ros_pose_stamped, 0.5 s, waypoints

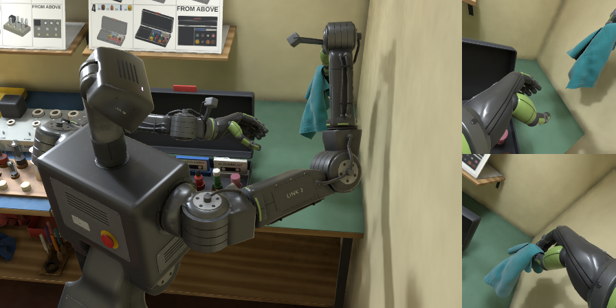R 612 -188 1195, 17 9 -98, 88 44 19, 0, tips 17 46 122, 22 57 125, 5 55 125, -13 52 122, -27 53 109. L 484 -60 1010, 27 -82 -50, -95 -32 1, 56, tips 15 -12 124, 21 -83 125, 4 -82 125, -13 -83 122, -27 -85 109. Base. Camera -543 -720 1953, 62 46 -63, 57 -82 -4
right_pose: {position: {x: 0.6117, y: -0.1881, z: 1.1949}, orientation: {x: 0.521, y: 0.848, z: 0.081, w: 0.049}}
right_gripper: {position: 0.0000}
right_thumb: {thumb_x: 0.0166, thumb_y: 0.0456, thumb_z: 0.1216}
right_index: {index_x: 0.0215, index_y: 0.0575, index_z: 0.1254}
right_middle: {middle_x: 0.0046, middle_y: 0.0548, middle_z: 0.1246}
right_ring: {ring_x: -0.0126, ring_y: 0.0519, ring_z: 0.1218}
right_little: {little_x: -0.0272, little_y: 0.0534, little_z: 0.1095}
left_pose: {position: {x: 0.4838, y: -0.0603, z: 1.0096}, orientation: {x: 0.705, y: -0.503, z: 0.404, w: 0.294}}
left_gripper: {position: 0.0558}
left_thumb: {thumb_x: 0.0151, thumb_y: -0.0118, thumb_z: 0.1244}
left_index: {index_x: 0.0208, index_y: -0.0827, index_z: 0.1253}
left_middle: {middle_x: 0.0040, middle_y: -0.0825, middle_z: 0.1252}
left_ring: {ring_x: -0.0126, ring_y: -0.0830, ring_z: 0.1219}
left_little: {little_x: -0.0273, little_y: -0.0848, little_z: 0.1091}
base: {forward: 0.0000, left: 0.0000, turn_left: 0.000}

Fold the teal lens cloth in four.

right_pose: {position: {x: 0.6048, y: -0.1958, z: 1.1694}, orientation: {x: 0.521, y: 0.849, z: 0.077, w: 0.048}}
right_thumb: {thumb_x: 0.0171, thumb_y: 0.0574, thumb_z: 0.1163}
right_index: {index_x: 0.0200, index_y: 0.0467, index_z: 0.1209}
right_middle: {middle_x: 0.0043, middle_y: 0.0522, middle_z: 0.1230}
right_ring: {ring_x: -0.0126, ring_y: 0.0526, ring_z: 0.1219}
right_little: {little_x: -0.0270, little_y: 0.0544, little_z: 0.1095}
left_pose: {position: {x: 0.4829, y: -0.0633, z: 1.0095}, orientation: {x: 0.705, y: -0.503, z: 0.404, w: 0.294}}
left_gripper: {position: 0.0560}
left_thumb: {thumb_x: 0.0152, thumb_y: -0.0115, thumb_z: 0.1244}
left_index: {index_x: 0.0208, index_y: -0.0833, index_z: 0.1253}
left_middle: {middle_x: 0.0037, middle_y: -0.0821, middle_z: 0.1252}
left_ring: {ring_x: -0.0127, ring_y: -0.0829, ring_z: 0.1219}
base: {forward: 0.0001, left: 0.0002, turn_left: 0.000}
